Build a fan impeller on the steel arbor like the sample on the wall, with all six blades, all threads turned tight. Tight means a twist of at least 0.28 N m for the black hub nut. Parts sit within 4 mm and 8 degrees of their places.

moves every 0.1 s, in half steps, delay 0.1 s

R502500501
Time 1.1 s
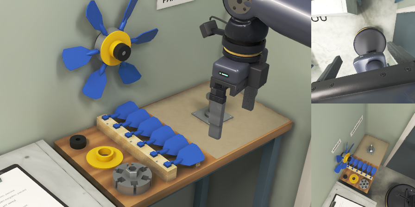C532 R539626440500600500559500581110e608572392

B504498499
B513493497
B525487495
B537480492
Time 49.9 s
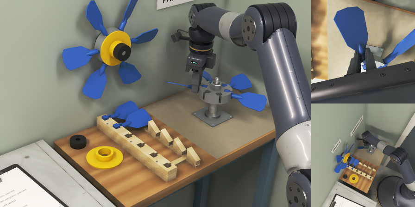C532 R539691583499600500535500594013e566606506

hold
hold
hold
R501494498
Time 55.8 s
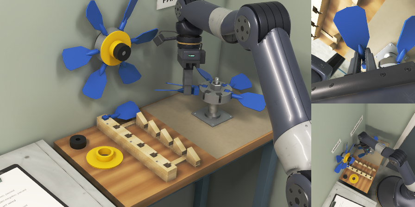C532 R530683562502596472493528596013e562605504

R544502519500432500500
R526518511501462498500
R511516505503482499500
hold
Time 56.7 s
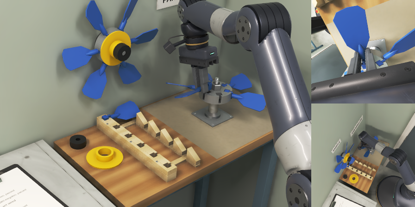C532 R541683568518596479438528574013e562605504

R502520496
R501522498
R501522498
R501520498
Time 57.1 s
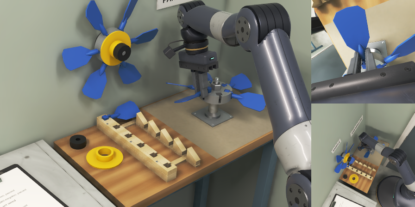C532 R542688568518596479438528574013e562606505

R503512499
hold
hold
R501500498499500502517
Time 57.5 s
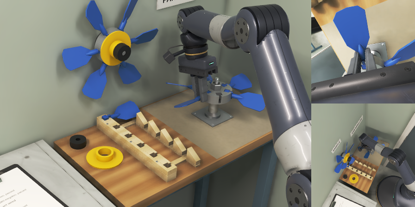C532 R542691568518596479438527574013e562607505

hold
hold
hold
R501496498
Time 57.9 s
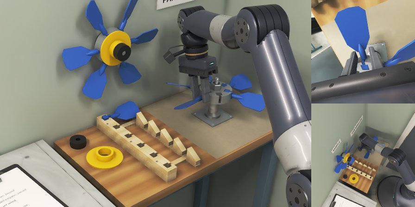C532 R542691568517596479438527574030e562607506

R499482502
R494468504500502500500
R478468499499522497500
R463478490497546497500
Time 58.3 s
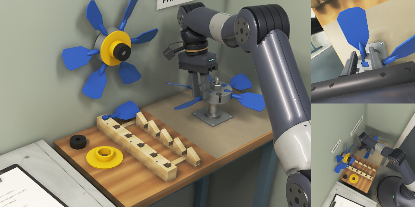C532 R541688568517596479438527574030e562607505

R449494482495568498500
R439506475492586499500
R433514473491594500500
R433512473491598500500
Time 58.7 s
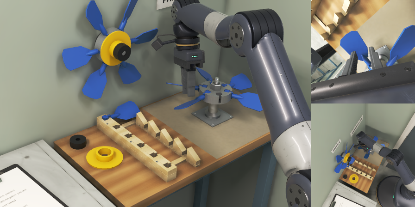C532 R530686565506595469481532593030e559611508

R434510475490596502500
R435510478491596505500
R438508482493598506500
R441506485495598507500
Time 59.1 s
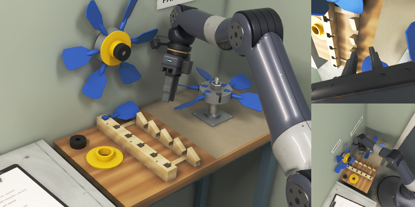C532 R515689561481592467546538580030e559609506

R445506487495596507500
R447506487496596509500
R449504491498596510500
R453502492499596508500
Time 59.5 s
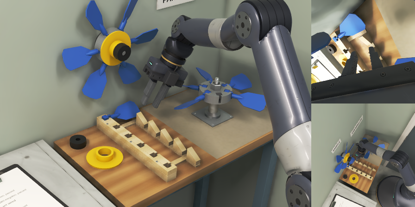C532 R502691558458590487585544528030e560600498

R457504494500592509500
R458506497503588508500
R463508499504578506500
R468508499504564506500
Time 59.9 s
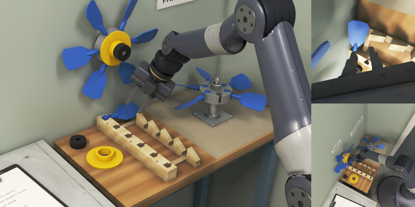C532 R492692557454587519581549467030e557593487

R472510499502556505500
R472514499502546505500
R474522504503528503500
R481524505502514501500
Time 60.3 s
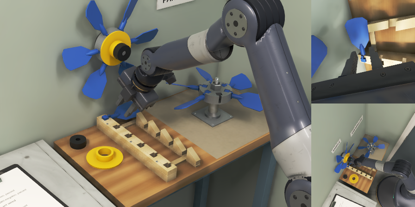C532 R485695557463585538558553439030e551593483

R490512502
hold
R503498499
hold
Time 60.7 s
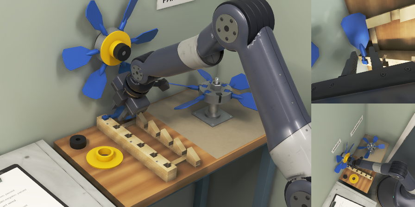C532 R482698558466584541555554436030e547596484

R499502502
R491512505
R486522507
R484526506
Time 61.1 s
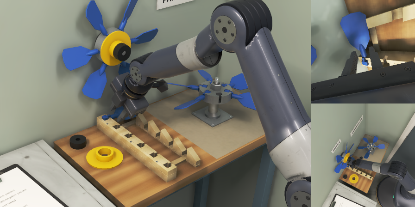C532 R481700559466585541555553436030e547597485

R487518505
R493508501
hold
hold
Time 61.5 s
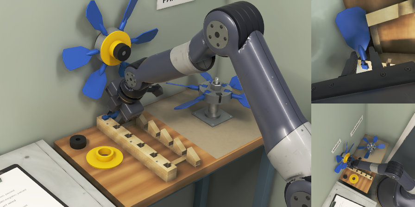C532 R478704560466584541555554435030e544600487

R503498499500500500470
hold
hold
hold
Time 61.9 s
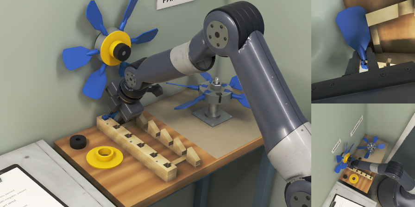C532 R478704560466585541555553435019e544600487

hold
hold
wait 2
R504482500
R505464498500496500500
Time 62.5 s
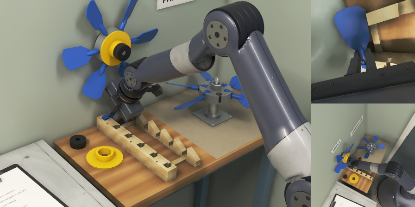C532 R478703560466585541555553435013e544600487

R515454491500478500500
R526460485501458498500
R532472481500446500500
R536482479500440500500
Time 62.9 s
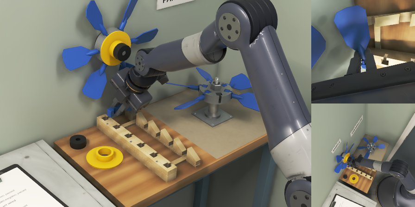C532 R482695557458585533567553449013e549596485

R536486477500436500500
R543486471500426500500
R554486467501410498500
R564486463501400498500
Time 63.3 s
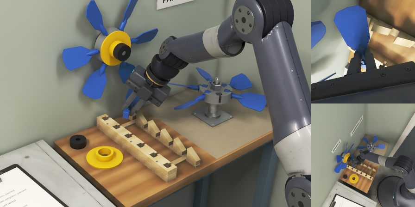C532 R490692552448585508584553489013e557593488

R569486463499398497500
R572486466501396498500
R575488469501396498500
R576488477501396498500
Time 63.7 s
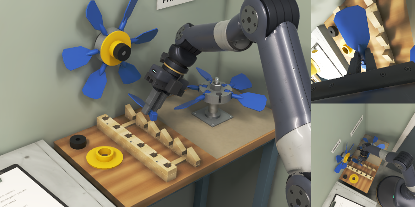C532 R505689544457585470568552551013e562596494

R577488484502396496500
R576486492502398496500
R575486498502398496500
R575486509503398497500
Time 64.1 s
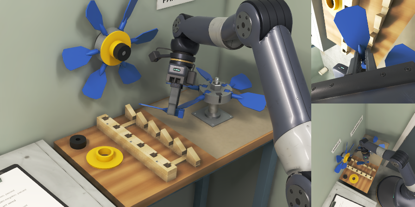C532 R521686541490586450513551585013e561601499

R574484520503396497500
R574484530503396497500
R568484539503398499500
R567482547503396499500
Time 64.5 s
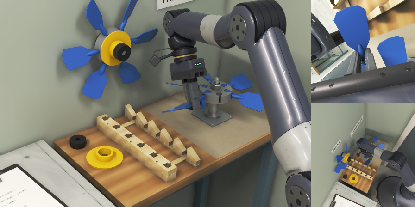C532 R536683545526587458450550571013e558603500

R565482555503396497500
R562486562504396500500
R558490563504396500500
R547500551504414500500
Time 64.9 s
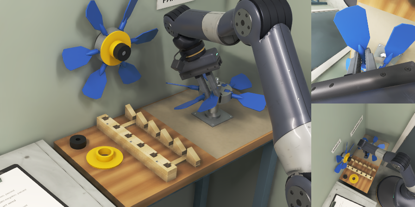C532 R550681557547588489414548516013e559598495

R529514533503444499500
R514518517503470499500
R506508507
hold
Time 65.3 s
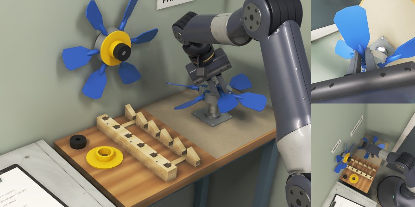C532 R556683563548587508414549485013e562593491

R500498500500500500500
hold
R500500500501498503500
R502502501500496509500
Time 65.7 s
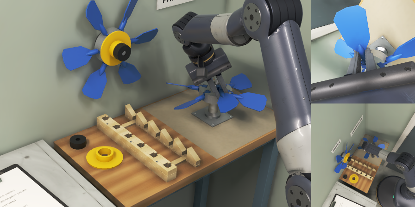C532 R556683563548587508414548485013e562593491

R504508502500498509500
R502514501
R501520498
R501520498
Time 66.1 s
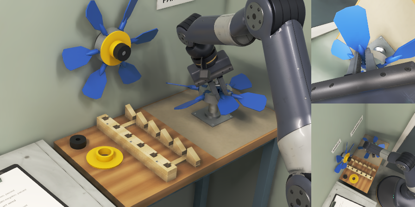C532 R556686564544589509412545484013e563593491

R503520499
R500518500
R500514500
hold
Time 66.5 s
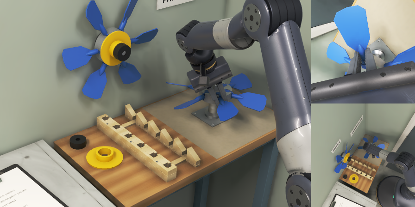C532 R556690564544589509412545484013e563594492

hold
R501500498500500500517
hold
hold
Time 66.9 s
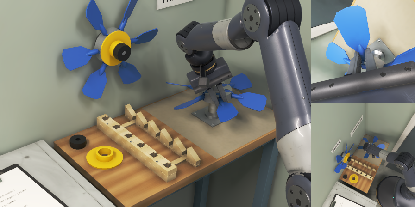C532 R556691564544589509412545484017e562594493

hold
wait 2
R501496498
R495482498
R485466495
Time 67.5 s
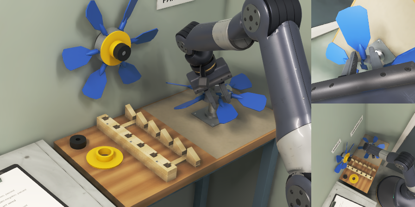C532 R556690564544589509412545484030e562594493

R476454490
R472448479501508503506
R466452452499526506500
R462462427499544508512
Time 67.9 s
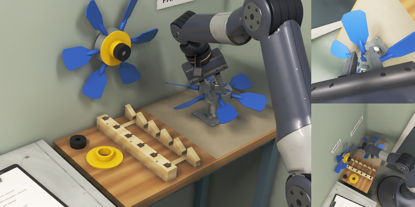C532 R551682561543590509411544486030e562592489

R464484408500558511500
R465504400501568513506
R456516402502578516500
R441520411504584515504
